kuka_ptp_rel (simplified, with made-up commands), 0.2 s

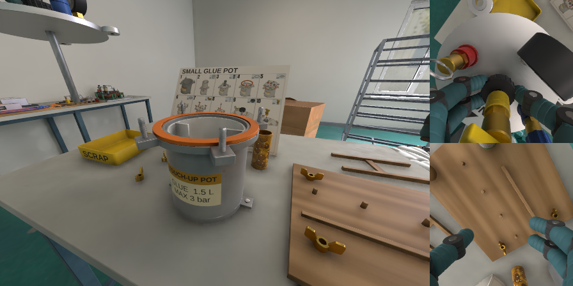R joints 98 73 -77 114 102 -86 -72, 420 -216 174, 0 0 -100, -70 72 0, 63, tips 0 -41 146, 12 40 147, -12 39 147. L joints 112 88 -77 91 -69 107 -26, 439 377 336, 0 0 -100, 54 -84 0, 27, tips 0 21 144, 12 -23 146, -12 -23 146. Torso joints 475. Base. Head 13 24. Camera 199 22 222, 89 21 -41, 23 -97 0

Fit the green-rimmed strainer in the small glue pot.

R: PTP_REL {A1 -3.32, A2 9.49, A3 1.51, A4 6.69, A5 0.30, A6 0.92, A7 -11.36}
R: GRIP(63.6)
L: PTP_REL {A1 -0.02, A2 -0.09, A3 -0.02, A4 -0.15, A5 -0.04, A6 0.00, A7 -0.07}
L: GRIP(11.8)
